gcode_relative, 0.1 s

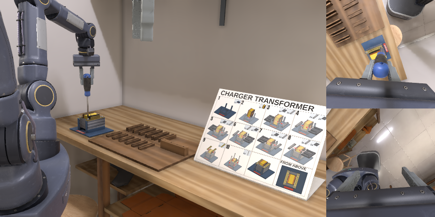R 346 -279 482, 0 0 -100, 0 -100 0, 110. L 221 564 247, 0 4 -100, -99 -15 0, 31. Base. Camera 260 -889 493, 20 95 -25, 98 -20 3

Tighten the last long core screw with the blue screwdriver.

T2 G91 G1 X-0.5 Y0.0 Z0.8 A-0.1 B0.1 C12.2 S22.1
